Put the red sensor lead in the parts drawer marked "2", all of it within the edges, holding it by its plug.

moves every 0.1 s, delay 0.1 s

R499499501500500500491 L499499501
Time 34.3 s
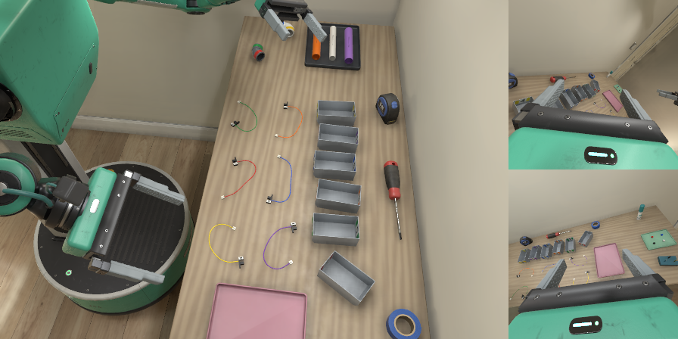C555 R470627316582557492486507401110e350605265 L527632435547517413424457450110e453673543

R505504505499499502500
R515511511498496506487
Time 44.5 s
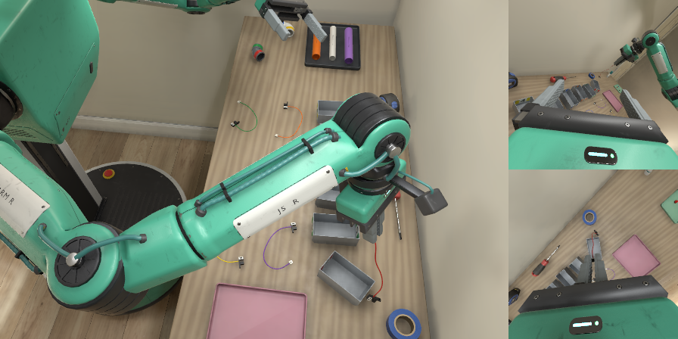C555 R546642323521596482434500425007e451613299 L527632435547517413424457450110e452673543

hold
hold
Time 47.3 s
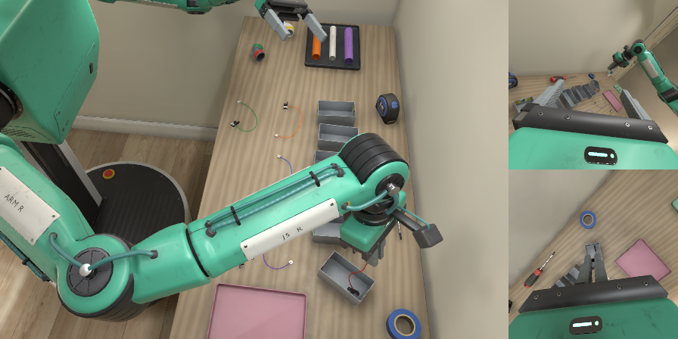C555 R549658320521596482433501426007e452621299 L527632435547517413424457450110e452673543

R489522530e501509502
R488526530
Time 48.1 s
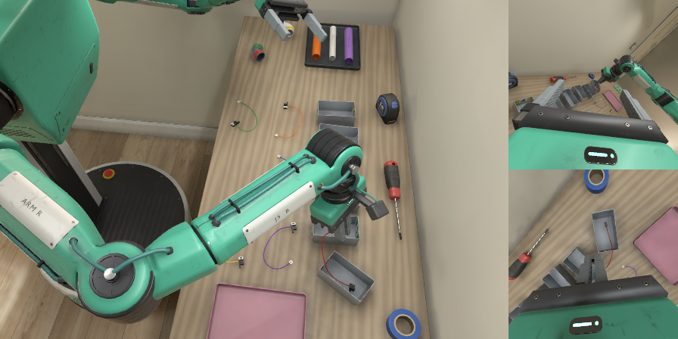C555 R542680340521596482433500426007e453631301 L527632435547517413424457451110e452673543

R522516494
R527510486
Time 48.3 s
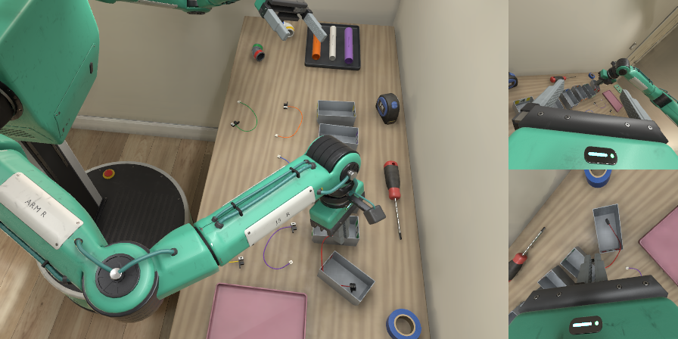C555 R544685341521596482433500426007e454633303 L527632435547517413424457450110e452673543

R525506479
R517503472
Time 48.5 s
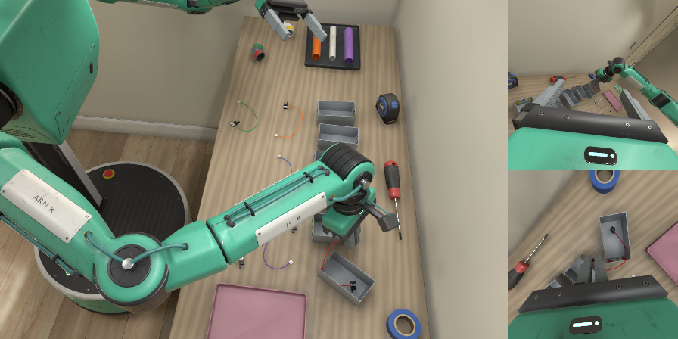C555 R550688338520596482433500426007e456634307 L527632435547517413424457450110e452673543

R509501468
R500500466
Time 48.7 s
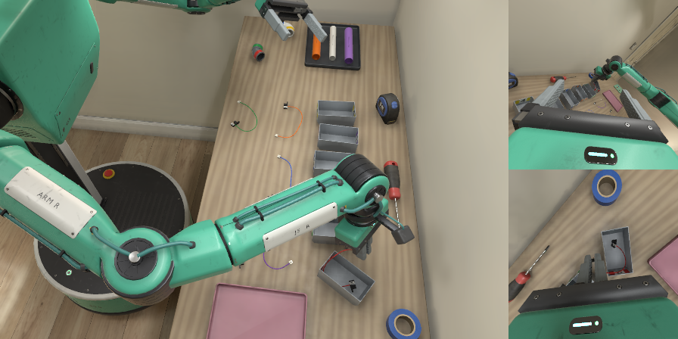C555 R555689331520596482433500426007e457634307 L527632435547517413424457451110e452673543

R492499466e490499485
R486499469e487497481
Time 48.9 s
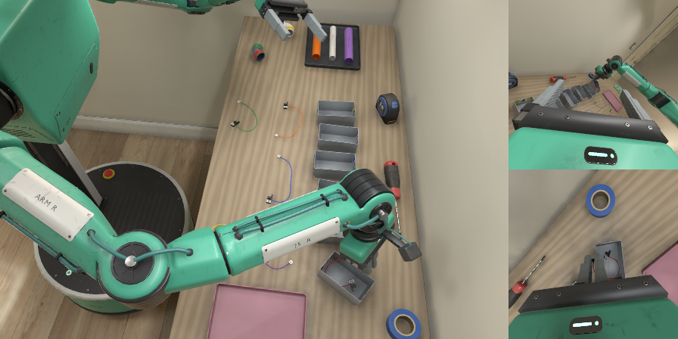C555 R555689323521596482433500426007e454634304 L527632435547517413424457451110e452673544

R484499474
R483499480
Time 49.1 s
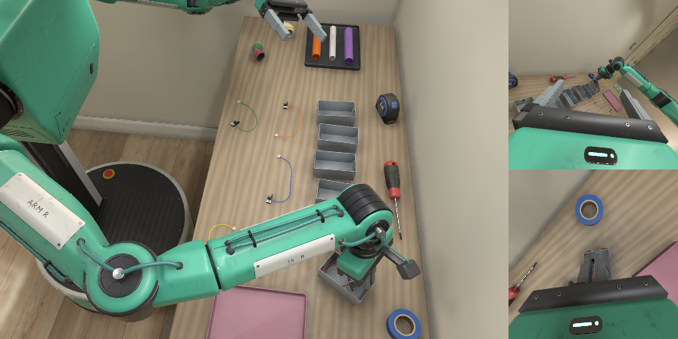C555 R553689318521596482433501426007e453634301 L527632435547517413424457451110e452673544

R484500488
R491499503
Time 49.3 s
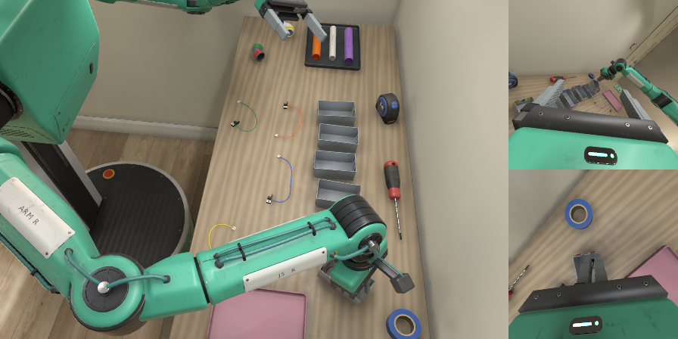C555 R549689313521596482433501426007e448634295 L527632435547517413424457450110e452673544

R499499516
R505498520
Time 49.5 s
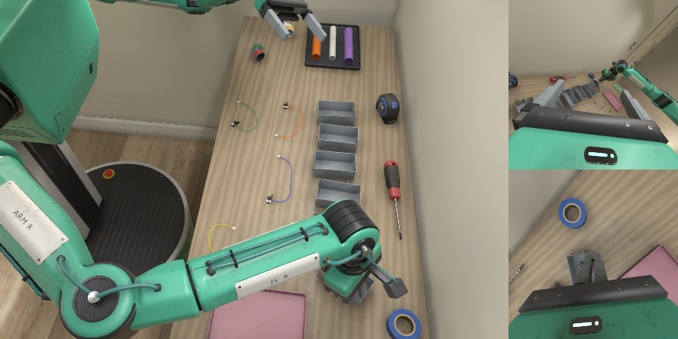C555 R547689314521596482433501426007e448634296 L527632435547517413424457450110e452673543

R508498518
R505498511
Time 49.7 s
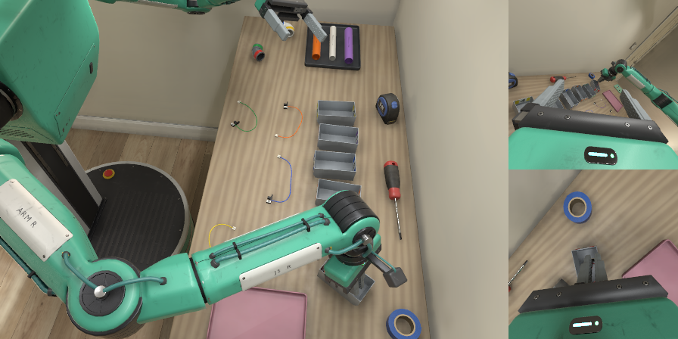C555 R548689318521596482433500426007e449634297 L527632435547517413424457450110e452673543

hold
hold
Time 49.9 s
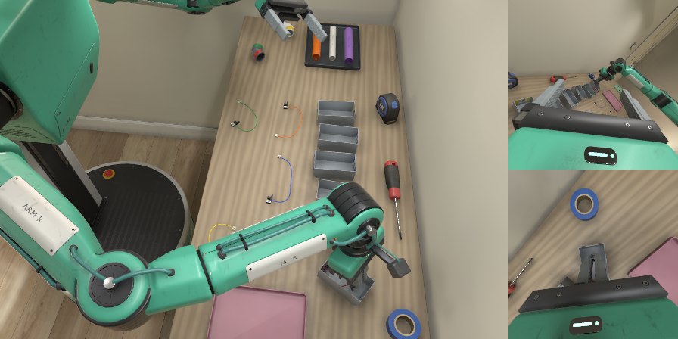C555 R550689321521596482433500426007e451634299 L527632435547517413424457451110e452673543

R498509499
R498518499
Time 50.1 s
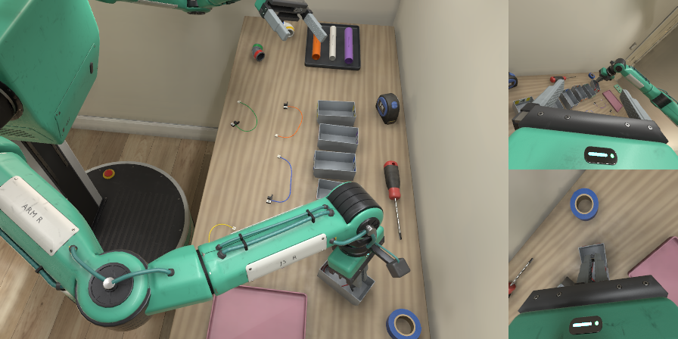C555 R550689320521596482433501426007e451635299 L527632435547517413424457451110e452673543

R499520499
R499515500
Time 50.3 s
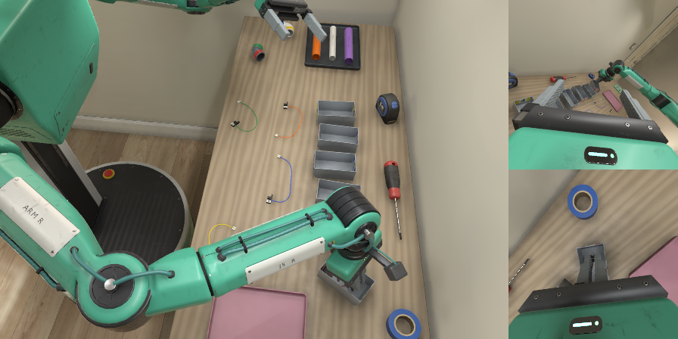C555 R550694320521596482433501426007e451637300 L527632435547517413424457450110e452673543

R499510500
R499505500500500500510
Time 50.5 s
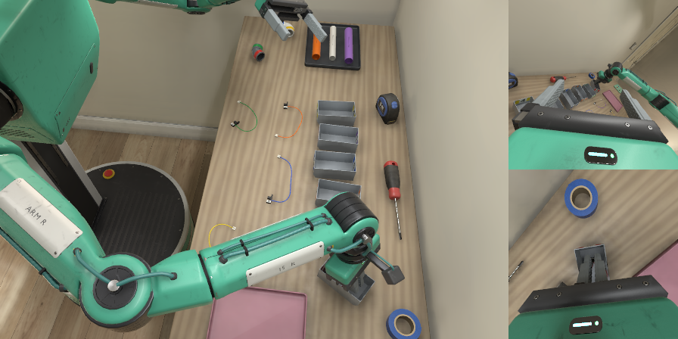C555 R550698320521596482433500426007e451638300 L527632435547517413424457450110e452673543

R499502500500500500507
hold
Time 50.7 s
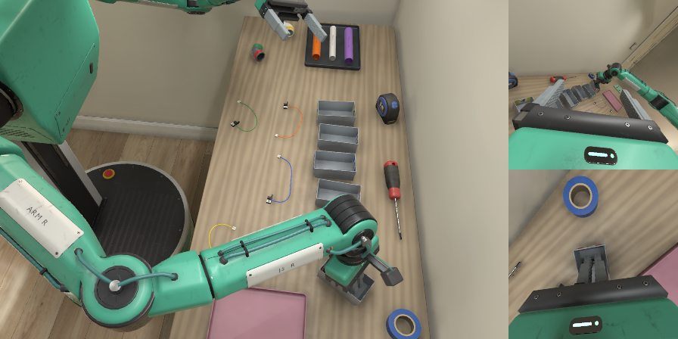C555 R550699320521596482433500426017e451639300 L527632435547517413424457450110e452673543

hold
R499498500
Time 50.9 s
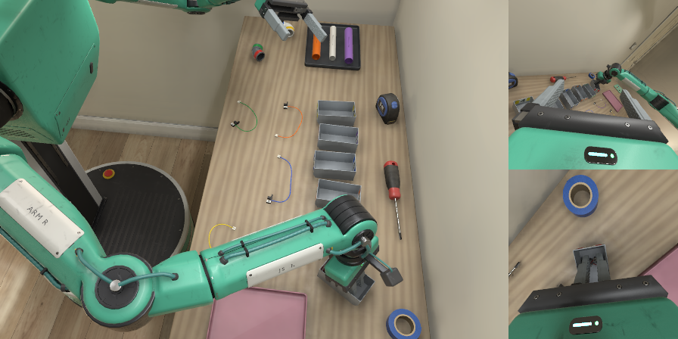C555 R550699320521596482433500426014e451639300 L527632435547517413424457451110e452673543

R499492500
R499484500
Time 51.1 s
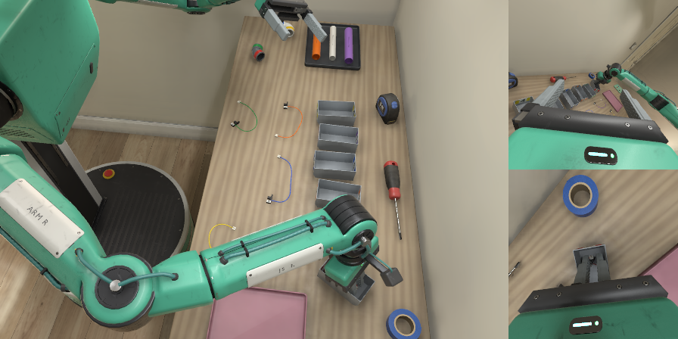C555 R550698320521596482433500426014e451638300 L527632435547517413424457451110e452673543

R498472500
R498462501500500500521e502482499
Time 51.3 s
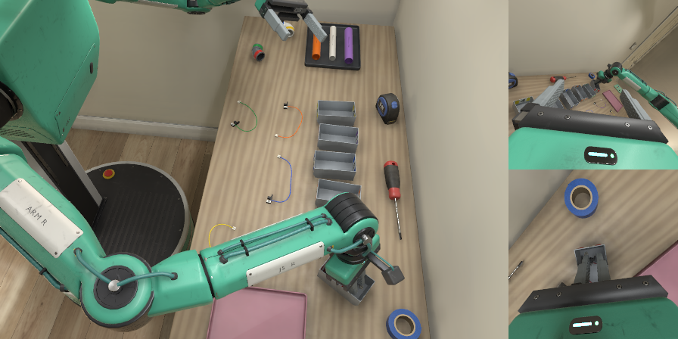C555 R550694320521596482433500426014e451636299 L527632435547517413424457451110e452673543

R495454504e502477498
R491451507500500500540
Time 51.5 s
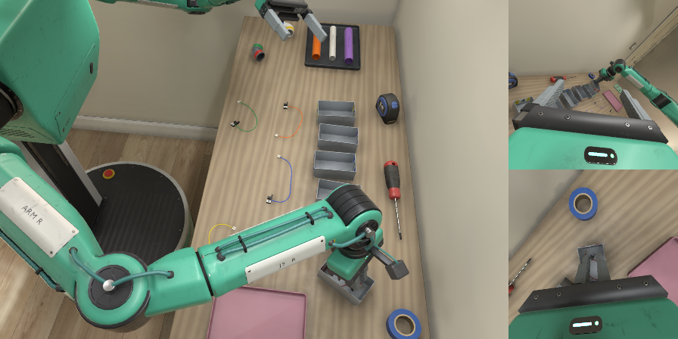C555 R549685320521596482433500426024e451631298 L527632435547517413424457451110e452673543

R487453510500500500531
R485459512500500500526
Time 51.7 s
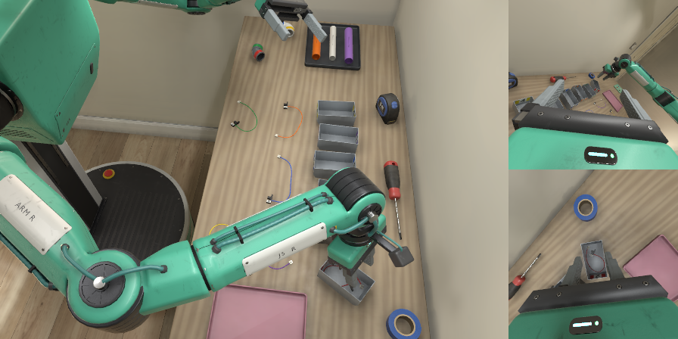C555 R547675322521596482433501426064e450627297 L527632435547517413424457451110e452673543

R487469511
R490480508
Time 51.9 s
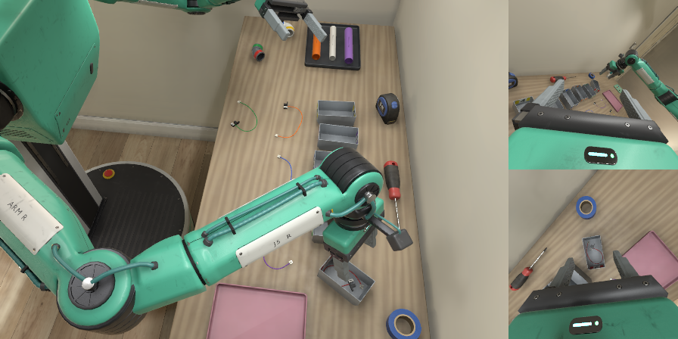C555 R544666325521596482433501426080e449624296 L527632435547517413424457451110e452673543

R494490504
hold
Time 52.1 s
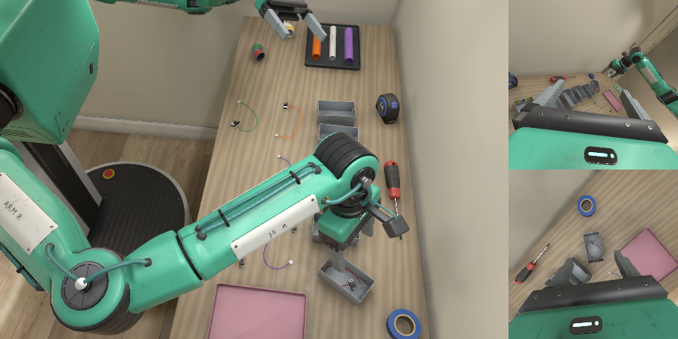C555 R543663326521596482433501426080e449623295 L527632435547517413424457451110e452673543

R499499500
hold
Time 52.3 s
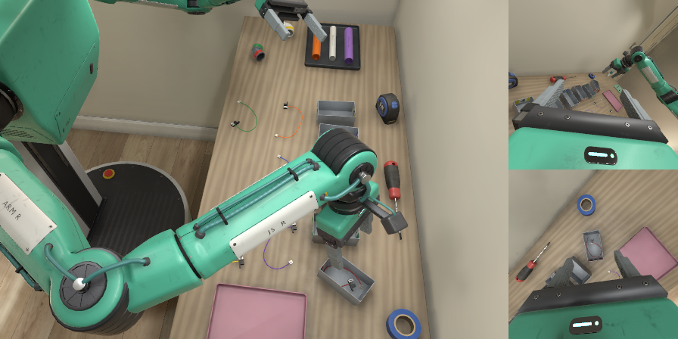C555 R543663326521596482433501426080e449623295 L527632435547517413424457451110e452673543

hold
hold
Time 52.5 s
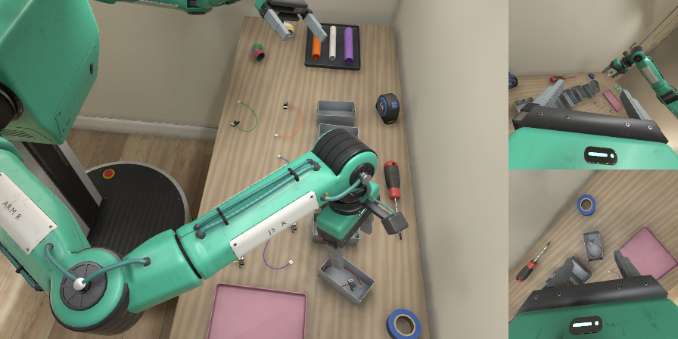C555 R543663326521596482433501426080e449623295 L527632435547517413424457451110e452673543

hold
hold
